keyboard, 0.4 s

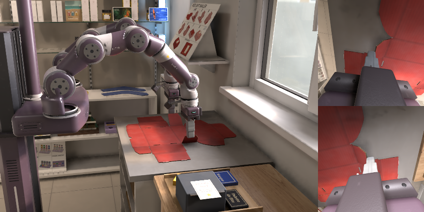R 134 536 1262, 6 100 -5, 22 -6 -97, 0. L 66 536 1555, 2 100 7, 22 6 -97, 0. Base. Camera 598, 0 31 95, 100 -1 0

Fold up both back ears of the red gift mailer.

R> d9 f41 s34 i8 j2 L> a7 f41 w34 k9 l2
